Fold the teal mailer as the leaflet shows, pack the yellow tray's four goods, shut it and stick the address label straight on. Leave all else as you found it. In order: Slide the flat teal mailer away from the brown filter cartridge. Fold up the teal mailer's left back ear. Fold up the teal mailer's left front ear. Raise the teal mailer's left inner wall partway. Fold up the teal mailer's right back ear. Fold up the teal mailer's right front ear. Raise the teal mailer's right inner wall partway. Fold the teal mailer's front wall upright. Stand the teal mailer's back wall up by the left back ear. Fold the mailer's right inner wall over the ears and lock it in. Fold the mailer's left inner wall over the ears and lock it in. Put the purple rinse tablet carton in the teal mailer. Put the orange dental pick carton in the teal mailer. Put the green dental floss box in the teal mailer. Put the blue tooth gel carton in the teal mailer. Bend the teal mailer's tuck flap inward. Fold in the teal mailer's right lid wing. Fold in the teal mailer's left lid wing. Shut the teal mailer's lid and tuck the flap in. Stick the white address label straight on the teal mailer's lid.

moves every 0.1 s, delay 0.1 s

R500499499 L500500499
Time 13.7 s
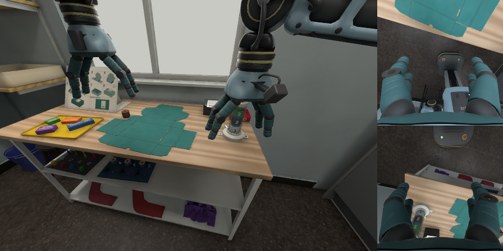C532 R529541314500600500400500493112t519434631i519566631m481566631r481434631e589505269 L447523332500600500600500507112t519566631i519434631m481434631r481566631e428501265 E496532

R500498499 L500498499
R500493499e499494501 L500493499e501494501
R500486499e500486501 L500486499e500487501
R500479499e500478501 L500478498e500479501
R500472498e499475501 L500472498e502476502
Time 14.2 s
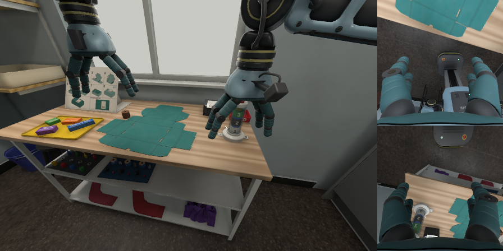C532 R529541314500600500400500493112t519434631i519566631m481566631r481434631e589503269 L447523332500600500600500507112t519566631i519434631m481434631r481566631e428500265 E496532

R500468499e498473501 L500468498e504475503
R500468499e498473501 L500468499e504475504
R500471499e498473501 L500471499e502475503
R500473499e499474500 L500473499e501475502
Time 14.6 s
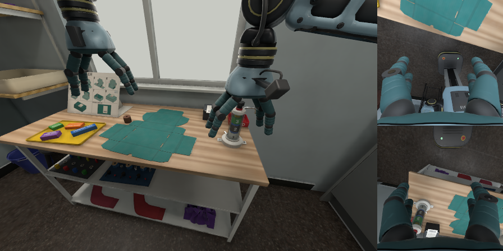C532 R529539314500600500400500493112t519434631i519566631m481566631r481434631e588503269 L447522332500600500600500507112t519566631i519434631m481434631r481566631e429500266 E496532

R500475499e500474501 L500475499e500475501
R499473499e499474501 L500474499e501475501
R500475499e500474501 L500475499e500474501
R500473499e499474501 L500473499e500474501
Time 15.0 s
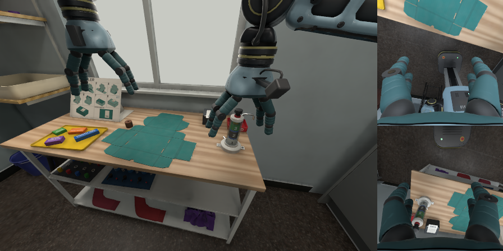C532 R529539314500600500400500493112t519434631i519566631m481566631r481434631e588503269 L447522332500600500600500507112t519566631i519434631m481434631r481566631e429500266 E496532

R500473499e500474501 L500473498e500474501
R500473498e499474501 L500473498e500474501
R500474498e499474501 L499474499e500475501
R500474499e500474501 L499474499e500475501
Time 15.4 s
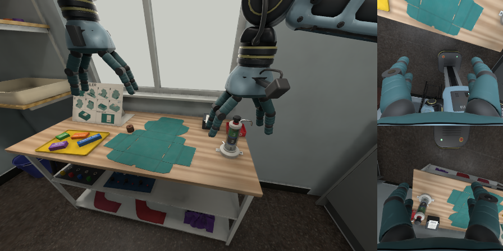C532 R529539314500600500400500493112t519434631i519566631m481566631r481434631e588503269 L447522332500600500600500507112t519566631i519434631m481434631r481566631e429500266 E496532

R500476499e500474501 L500476499e499474500
R500482499e501477501 L500482499e497475499
R500489499 L500489498e497484499
hold
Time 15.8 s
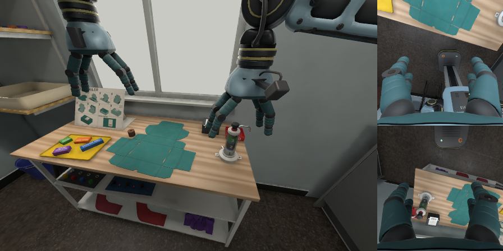C532 R529541314500600500400500493112t519434631i519566631m481566631r481434631e589504269 L447523332500600500600500507112t519566631i519434631m481434631r481566631e428500265 E496532

hold
hold
hold
hold
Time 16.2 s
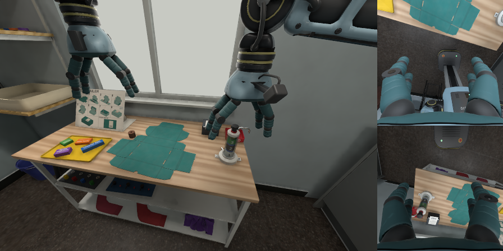C532 R529541314500600500400500493112t519434631i519566631m481566631r481434631e589505269 L447523332500600500600500507112t519566631i519434631m481434631r481566631e427501265 E496532

E502504
E512523
E526549
E536568
E536566
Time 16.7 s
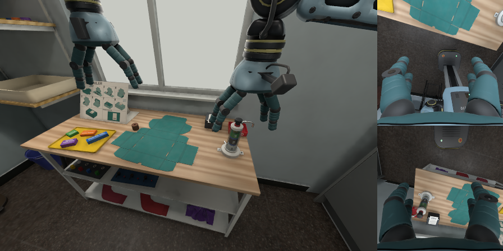C539 R535539313500600500400500499112t519434631i519566631m481566631r481434631e591502265 L453521336500600500600500501112t519566631i519434631m481434631r481566631e430498271 E500539

E524545
hold
hold
hold
